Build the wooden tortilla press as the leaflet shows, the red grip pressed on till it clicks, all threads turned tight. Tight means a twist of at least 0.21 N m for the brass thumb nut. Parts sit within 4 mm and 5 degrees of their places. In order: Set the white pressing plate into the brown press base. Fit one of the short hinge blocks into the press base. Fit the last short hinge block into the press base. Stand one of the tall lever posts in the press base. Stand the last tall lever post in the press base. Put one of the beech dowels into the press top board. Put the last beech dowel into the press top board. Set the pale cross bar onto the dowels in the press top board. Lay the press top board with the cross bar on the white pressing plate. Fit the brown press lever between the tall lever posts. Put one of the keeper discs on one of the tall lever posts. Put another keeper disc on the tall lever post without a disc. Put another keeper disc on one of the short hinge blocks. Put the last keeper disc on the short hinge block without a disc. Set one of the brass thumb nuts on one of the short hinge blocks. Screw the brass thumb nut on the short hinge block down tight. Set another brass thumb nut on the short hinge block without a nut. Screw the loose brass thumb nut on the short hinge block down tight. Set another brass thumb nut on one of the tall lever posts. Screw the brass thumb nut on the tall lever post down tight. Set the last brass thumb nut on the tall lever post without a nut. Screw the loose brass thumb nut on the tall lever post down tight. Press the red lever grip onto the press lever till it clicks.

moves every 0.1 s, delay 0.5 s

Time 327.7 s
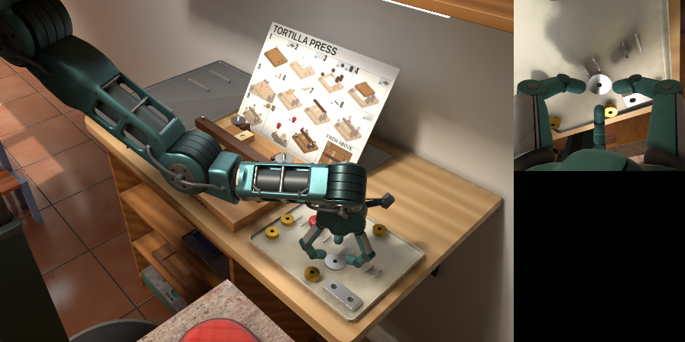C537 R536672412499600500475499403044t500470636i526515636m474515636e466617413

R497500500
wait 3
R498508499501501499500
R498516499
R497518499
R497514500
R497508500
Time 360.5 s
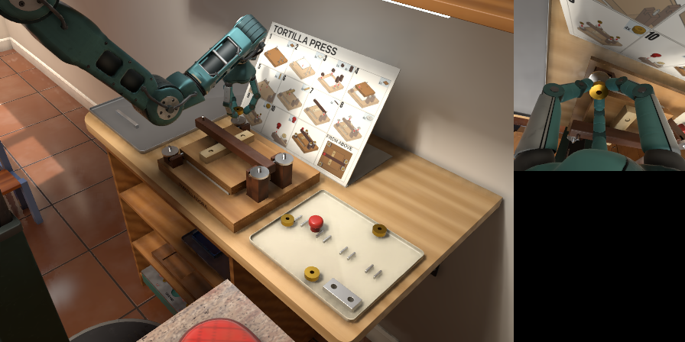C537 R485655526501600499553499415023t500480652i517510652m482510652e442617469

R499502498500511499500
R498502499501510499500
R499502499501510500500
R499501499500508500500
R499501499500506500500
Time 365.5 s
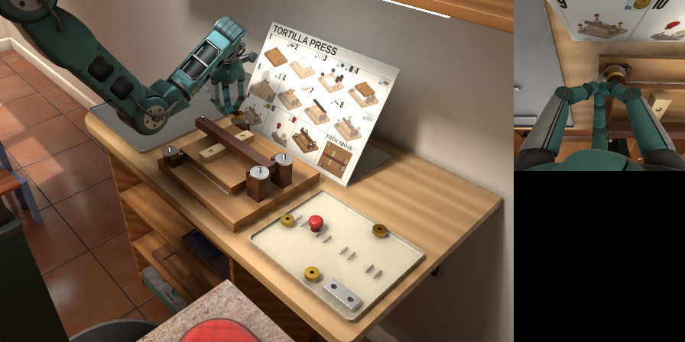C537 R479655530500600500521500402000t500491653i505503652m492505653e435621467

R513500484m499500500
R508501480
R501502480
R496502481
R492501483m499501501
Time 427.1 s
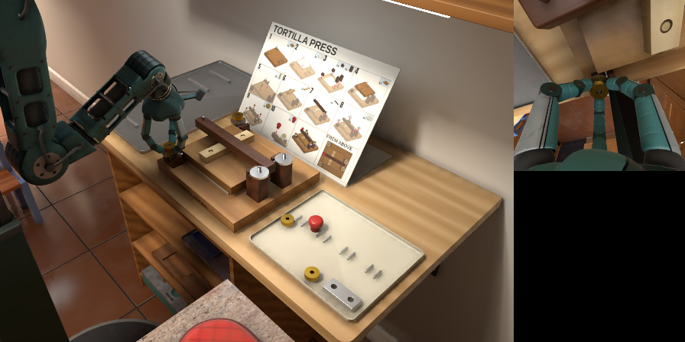C537 R443659491500600500486500401028t500478651i518511652m479512653e392623427

R499500499
R499491498t500499501i503501501
R501482495500501500500t500497501
R508483485500503500500i503502501
R515491473500506500500
R521498463500508500500t500499500
R523500459500509500500t500499500
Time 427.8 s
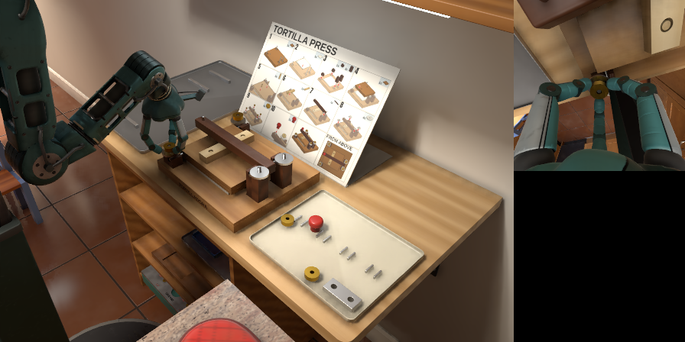C537 R443659491500600500486500401031t500477651i519511651m477513653e392623427

R524501458500509500500
R525502457499509500500
R526502455499509500500
R527502454499510500500
R529501452499510500500
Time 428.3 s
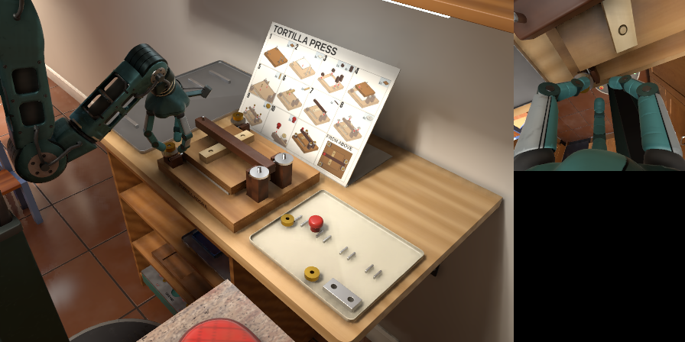C537 R449652481500600500479500402036t500474652i522513652m477513653e391623429

R531501452499510500500
R535501454499510500500
R538501457499510500500
R540501460499509500500
R542501462499508500500
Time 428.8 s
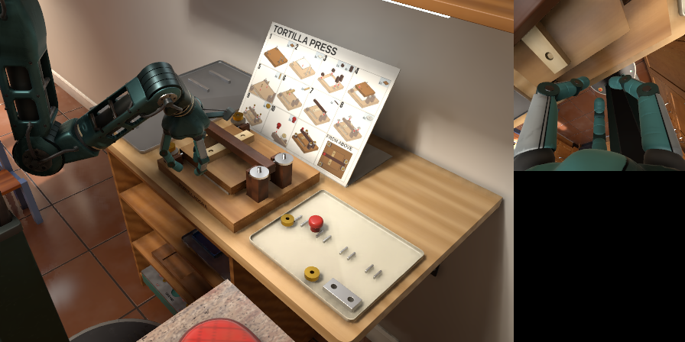C537 R462652460500600501463501407036t500474652i522513652m477513653e393624435

R542500463499508500500
R542500464499508499500
R542500464500508499500
R542501464500508499500
R542500464499509500500
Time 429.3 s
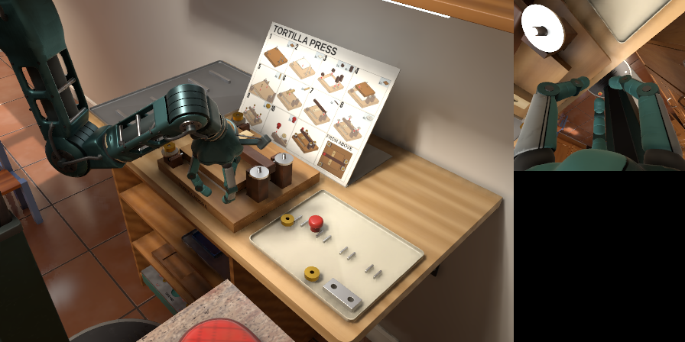C537 R480652438500600501447501415036t500474652i522513652m477513653e410624434

R541501465499509500500
R538505467500508499500
R533512471500506499500
R524521479499504499500
R514528487499503499500
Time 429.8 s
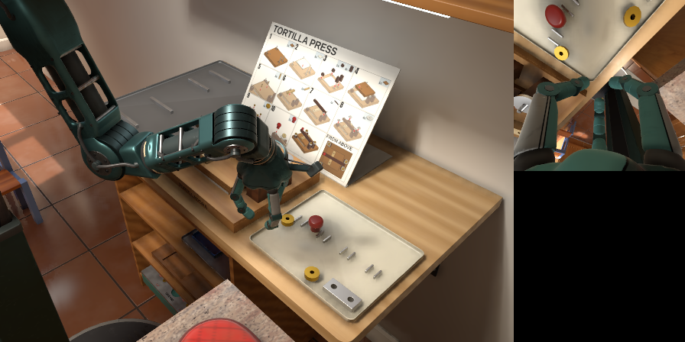C537 R503652419500600501436501423036t500474652i522513652m477513653e431618424

R505528494
R500521498
R498513500
R498508500
hold
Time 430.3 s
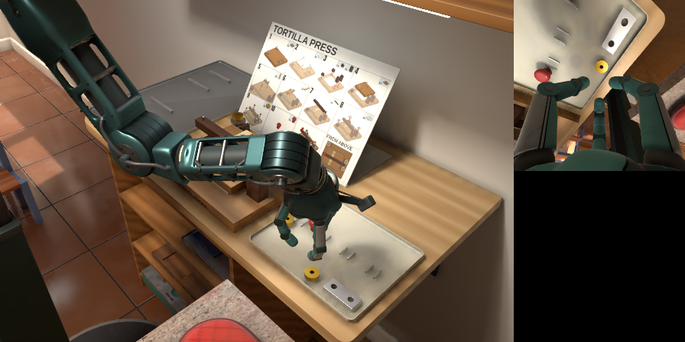C537 R522657404499600500427500432036t500474652i522513652m477513653e446609415

hold
hold
hold
hold
R498500500
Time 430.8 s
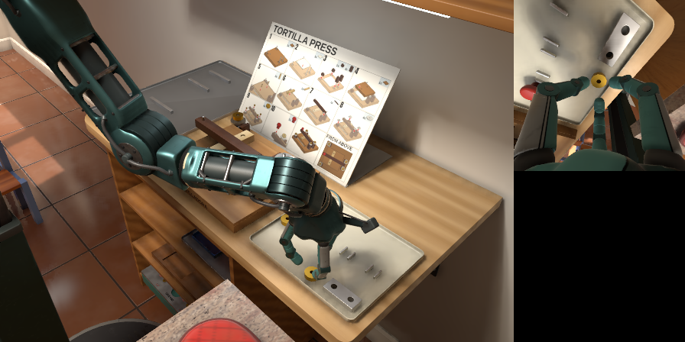C537 R523666402500600500426500433036t500474652i522513652m477513653e447608415

hold
R499500500
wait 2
R499509500
R499518501501501500500
R498520501
R499516500
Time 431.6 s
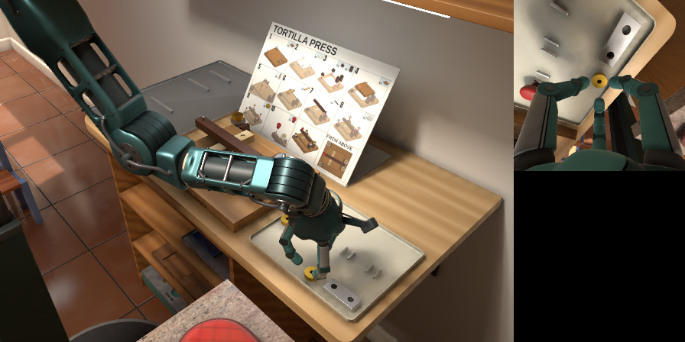C537 R523666403500600500426500433036t500474652i522513652m477513653e447608415

R499509499
R498504499
hold
hold
Rt500503500i498499500m503498500
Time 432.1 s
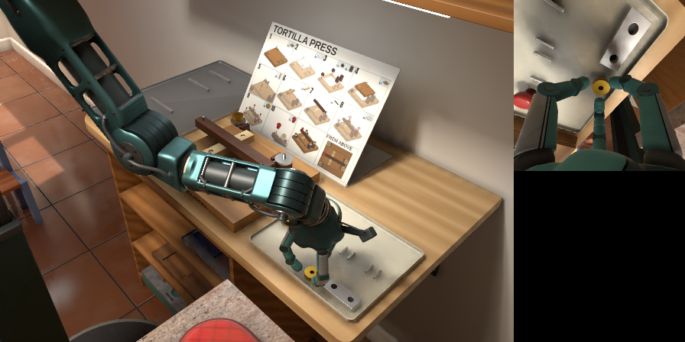C537 R523672403500600501425500434036t500474652i522513652m477513653e447608415

Rt500505500i496498500m505497500
hold
Rt500505500i496497500m505497500
Rt500505500i495497500m505497500
Rt500505500i500500499m501499499
Rt500503498i495497497m506497497
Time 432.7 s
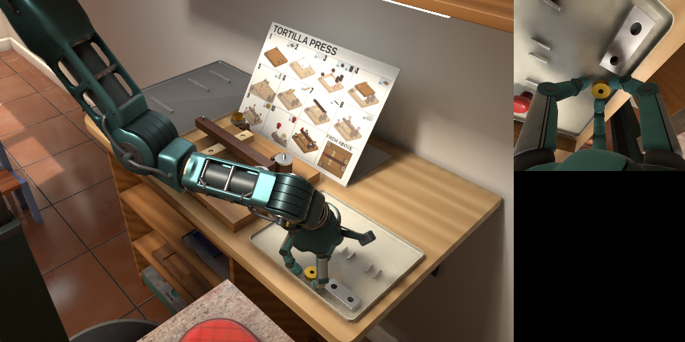C537 R523674403500600501425500434035t500474652i522513652m477513653e447608415

Rt500506496i490494494m510494494
Rt500509495i486492493m515492493
R499500499i487493494
Rm513493494
Ri488493495
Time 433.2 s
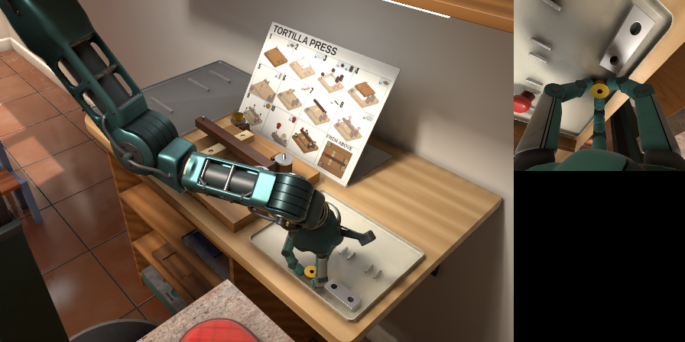C537 R523674403500600501425500434026t500480653i519511653m481511654e447608415

R499498499
R499493499
R498487499
R498482500
R498478499
